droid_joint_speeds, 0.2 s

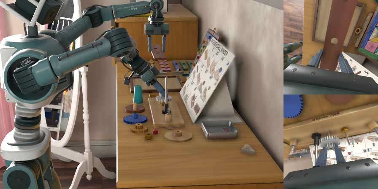R joints 111 -2 -112 91 -111 71 -80, 523 77 1120, 65 -2 -76, 1 100 -1, 25. L joints 123 50 -116 64 -72 100 101, 525 417 1231, -1 0 -100, 100 0 -1, 51. Torso joints 500. Base. Camera 333 -1755 1660, 5 96 -28, 100 -6 -1

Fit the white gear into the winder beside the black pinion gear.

[-0.09, -0.04, -0.07, -0.08, -0.08, -0.06, 0.02, 1.00, 0.00, 0.00, 0.00, -0.01, 0.00, 0.00, 0.00, 0.62, 0.000, 0.000, 0.000, 0.00]
